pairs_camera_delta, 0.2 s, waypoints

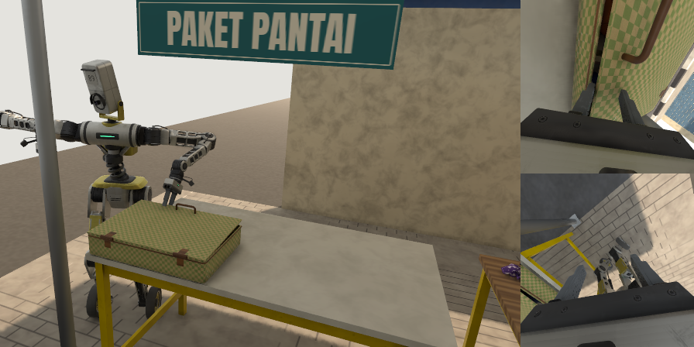R -1050 -24 1797, -6 96 28, -76 -23 61, 81. L -454 155 1785, -23 93 -28, -23 -33 -91, 44. Base. Camera 808, 6 -96 -28

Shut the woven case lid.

R: position x=+0 y=+0 z=+0 | L: position x=+0 y=+4 z=+2 rotation rx=-0.1 ry=-0.1 rz=+0.0 grip=-1 | base forward=+0 left=+0 turn_left=+0.0
